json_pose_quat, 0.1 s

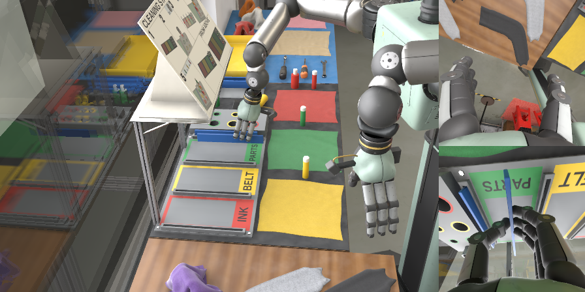R 504 -315 88, 24 -7 -97, 31 95 1, 0, tips 0 -10 145, 23 7 146, 0 8 147, -23 8 146. L 380 411 376, 0 0 -100, 0 -100 0, 126, tips 0 76 145, 23 -74 147, 0 -74 147, -23 -74 147. Base. Camera 765 1136 1097, -10 -81 -58, -98 17 -7
{"right": {"position": [0.504, -0.315, 0.088], "rotation": [0.125, 0.158, 0.979, -0.014], "gripper": 0.000, "thumb": [0.000, -0.010, 0.145], "index": [0.023, 0.007, 0.146], "middle": [0.000, 0.008, 0.147], "ring": [-0.023, 0.008, 0.146]}, "left": {"position": [0.380, 0.411, 0.376], "rotation": [0.000, 1.000, 0.000, -0.001], "gripper": 0.126, "thumb": [0.000, 0.076, 0.145], "index": [0.023, -0.074, 0.147], "middle": [0.000, -0.074, 0.147], "ring": [-0.023, -0.074, 0.147]}, "base": [0.000, 0.000, 0.000]}

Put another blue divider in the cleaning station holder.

{"right": {"position": [0.523, -0.276, 0.084], "rotation": [0.125, 0.157, 0.980, -0.013], "thumb": [0.000, 0.015, 0.130], "index": [0.023, -0.006, 0.140], "middle": [0.000, -0.007, 0.140], "ring": [-0.023, -0.007, 0.140]}}
